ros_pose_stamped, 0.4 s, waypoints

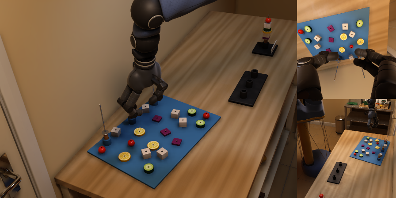R 531 -766 194, 8 -16 -98, 84 54 -1, 40, tips 0 -32 159, 15 30 160, -15 30 160. Base. Camera 546 177 897, -3 -81 -58, -99 9 -8
pose: {position: {x: 0.5311, y: -0.7660, z: 0.1939}, orientation: {x: 0.475, y: 0.875, z: -0.049, w: 0.075}}
gripper: {position: 0.0401}
thumb: {thumb_x: 0.0000, thumb_y: -0.0322, thumb_z: 0.1588}
index: {index_x: 0.0152, index_y: 0.0304, index_z: 0.1600}
middle: {middle_x: -0.0152, middle_y: 0.0304, middle_z: 0.1600}
base: {forward: 0.0000, left: 0.0000, turn_left: 0.000}

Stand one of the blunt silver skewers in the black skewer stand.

pose: {position: {x: 0.5021, y: -0.9123, z: 0.1643}, orientation: {x: 0.625, y: 0.771, z: -0.070, w: 0.102}}
gripper: {position: 0.0406}
thumb: {thumb_x: 0.0000, thumb_y: -0.0325, thumb_z: 0.1582}
index: {index_x: 0.0152, index_y: 0.0309, index_z: 0.1600}
middle: {middle_x: -0.0152, middle_y: 0.0308, middle_z: 0.1600}
base: {forward: 0.0000, left: -0.0001, turn_left: 0.000}
